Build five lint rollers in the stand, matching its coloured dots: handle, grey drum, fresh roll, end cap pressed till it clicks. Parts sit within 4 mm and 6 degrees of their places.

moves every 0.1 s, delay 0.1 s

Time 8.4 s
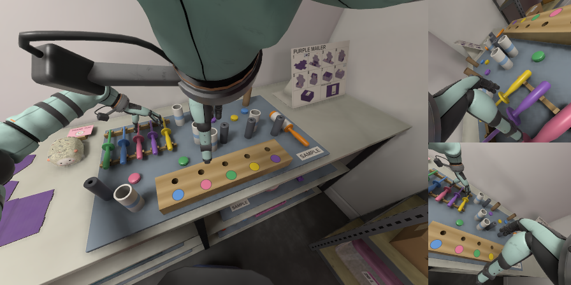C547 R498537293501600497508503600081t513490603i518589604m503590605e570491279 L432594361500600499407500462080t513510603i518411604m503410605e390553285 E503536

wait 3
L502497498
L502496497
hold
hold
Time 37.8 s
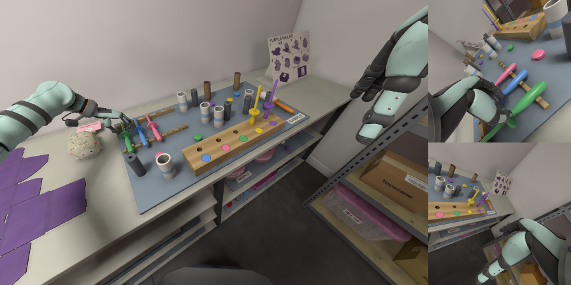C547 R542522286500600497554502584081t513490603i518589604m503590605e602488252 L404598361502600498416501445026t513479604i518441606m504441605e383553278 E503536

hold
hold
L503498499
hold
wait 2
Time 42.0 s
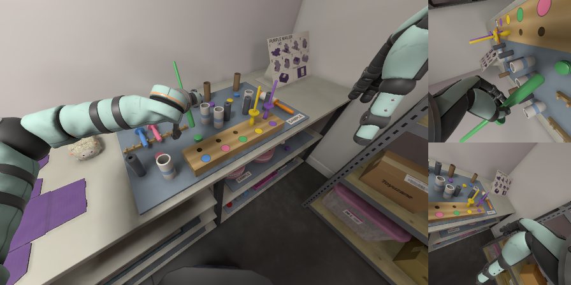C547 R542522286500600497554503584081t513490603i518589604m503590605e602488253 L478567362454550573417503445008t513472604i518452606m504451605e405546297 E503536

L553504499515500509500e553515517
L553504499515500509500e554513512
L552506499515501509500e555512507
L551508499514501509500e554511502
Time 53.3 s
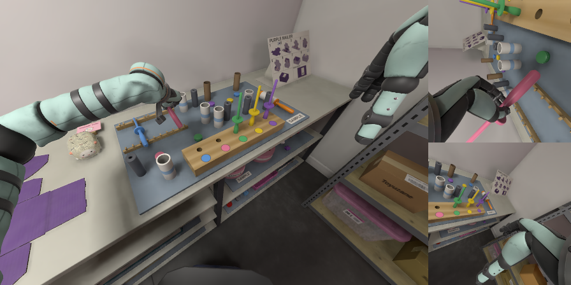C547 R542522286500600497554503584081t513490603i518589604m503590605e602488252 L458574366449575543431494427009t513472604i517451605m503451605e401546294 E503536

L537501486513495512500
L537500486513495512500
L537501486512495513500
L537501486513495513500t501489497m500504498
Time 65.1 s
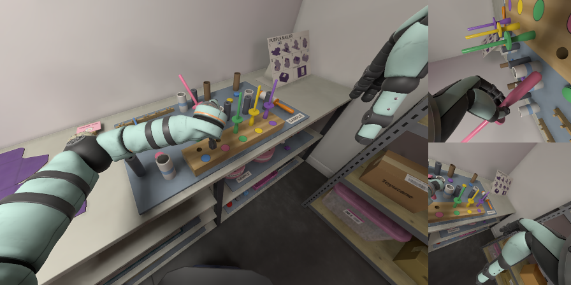C547 R542522286500600497554503584081t513490603i518589604m503590605e601488252 L488574360441550563435517426009t512472604i517451605m504450605e426564302 E503536

L520501487511505514500
L519501487511505514500
L519502487510505514500
L517503488510504513500
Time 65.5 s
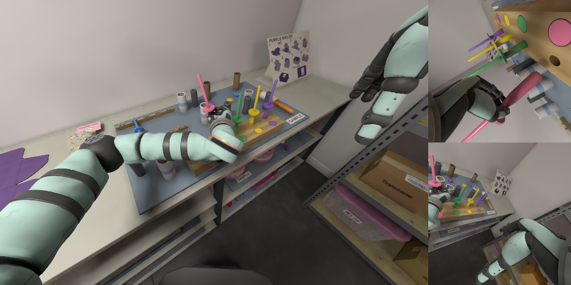C547 R542522286500600497554503584081t513490603i518589604m503590605e601488252 L497574355438525574426513434009t512472604i517451605m504450605e433564303 E503536

L515505489509504512500
L511507492506503508500
L506508495504501504500
L502505497502501502500
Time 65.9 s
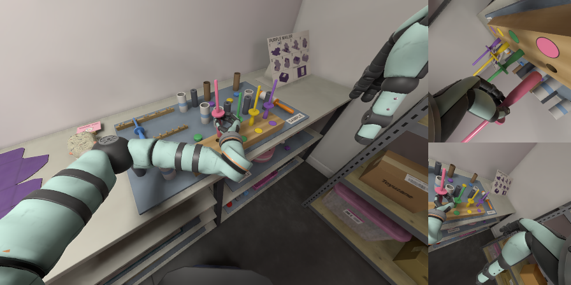C547 R542522286499600497554503584081t513490603i518589604m503590605e601488252 L503576351439506579421509439009t512472604i517451605m504450605e439566303 E503536

hold
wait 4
L499499499
L498499499
hold
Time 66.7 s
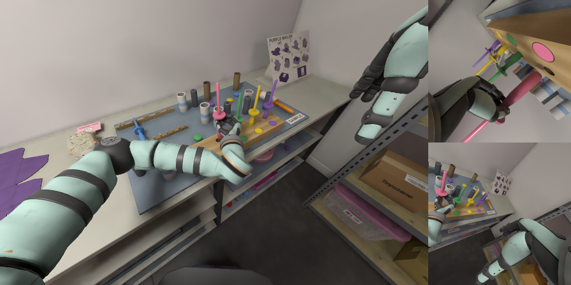C547 R542522286499600497554503584081t513490603i518589604m503590605e601488252 L504578351440505580421508439009t512472604i517451605m504450605e439566303 E503536

hold
hold
L498501499500500502500
L498504499499500504500e501497501
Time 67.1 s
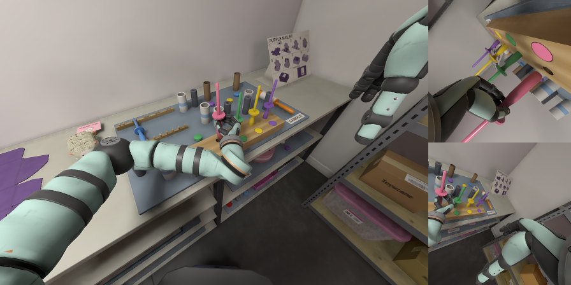C547 R542522286499600497554503584081t513490603i518589604m503590605e601488252 L503578351440505580421508439009t512472604i517451605m504450605e439566303 E503536

L498505499e501497501
L498505499500500502500
L498506499
L499506499
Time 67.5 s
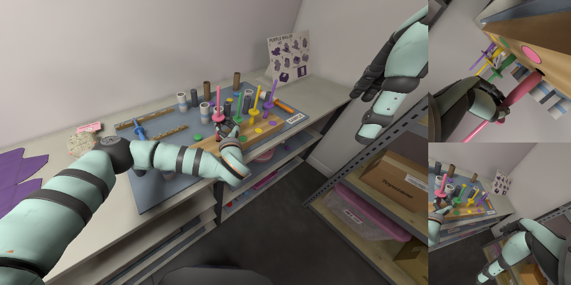C547 R542522286499600497554503584081t513490603i518589604m503590605e601488252 L503581351439503579421504439009t512472604i517451605m504450605e439566303 E503536

L500507499
L500509499
L499515499
L499519499
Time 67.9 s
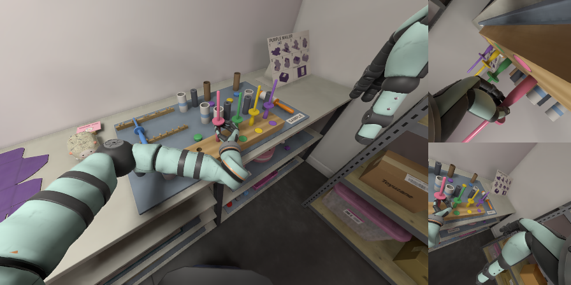C547 R542522286499600497554503584081t513490603i518589604m503590605e601488252 L503585351439503579421504439009t512472604i517451605m504450605e439568303 E503536

L499516498
L499509498e503502499
L499504499
Lt503488496
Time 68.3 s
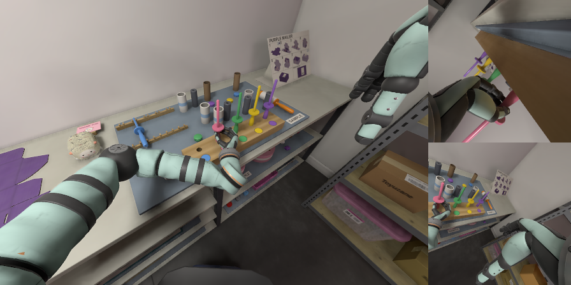C547 R542522286499600497554503584081t513490603i518589604m503590605e601488252 L503592351439503579421504439009t512472604i517451605m504450605e440571302 E503536

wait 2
L499499499t502491497i500507497m500502499
L500499498t501497499i500502499m500501500
Lt500501500i500499500m500499500
L500498498t500501500i500499500
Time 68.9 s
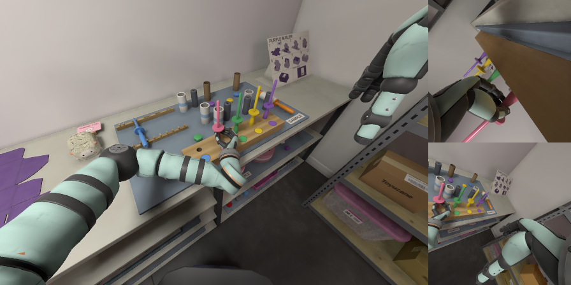C547 R542522286499600497554503584081t513490603i518589604m503590605e601488253 L503592351439503579421504439009t512472604i518450605m504450605e440571302 E503536

L503498493t500502500i500498500m500498500
L507497488t500502500i500498500m500497500
L510493485499500499500t500505500i500493500m500494500
L511485484498500499500m500494500
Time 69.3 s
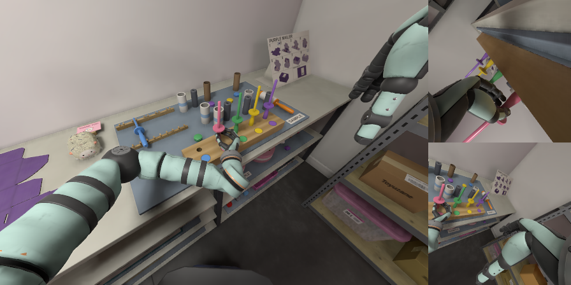C547 R542522286500600497554503584081t513490603i518589604m503590605e602488252 L505592348439503579421504439014t512474604i518448605m504448605e442573301 E503536

L507472490496500498500t501504500e505494502
L501462496494500496500e499486505
L492460497492500494500e491486505
L484465496490500492500e484491504
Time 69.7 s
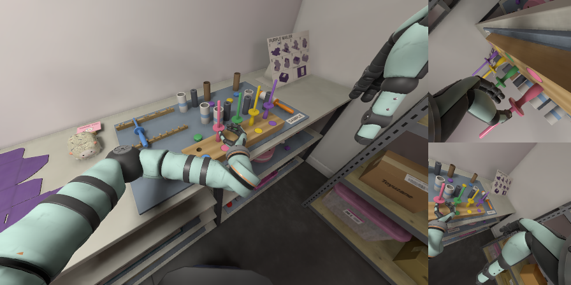C547 R542522286499600497554503584081t513490603i518589604m503590605e601488253 L508581344440510579421503439024t513479604i518442605m504442605e443571302 E503536

L474474495488501491500e475497501
L467483494488501491500e469501498
L469490494490500492500e471502496
L475496494492499494500e477503495
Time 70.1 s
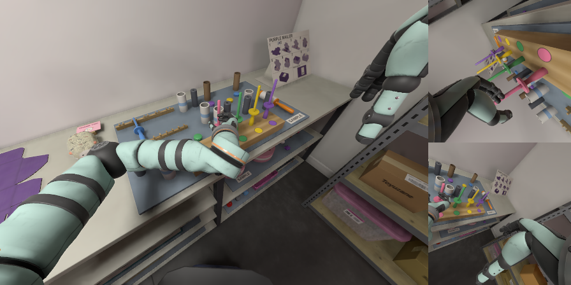C547 R542522286499600497554503584081t513490603i518589604m503590605e601488252 L498570342444532576420502440025t513479604i518442605m504442605e433569302 E503536

L480498495493499496500
L482499497494500496500
L475500499492500494500
L466499500489500492500
